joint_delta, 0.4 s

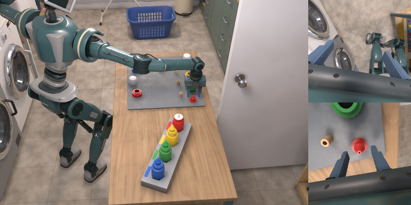R joints 79 93 -94 57 -82 78 -70, 269 -736 854, -2 -1 -100, 54 -84 -1, 50. L joints 112 87 -77 126 -68 116 -136, 286 366 1077, 1 0 -100, 0 -100 0, 110. Torso joints 351. Base. Camera -975 -1237 2017, 63 38 -68, 52 -85 0

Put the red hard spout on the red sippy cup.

R467479470479538453491472 B500500500
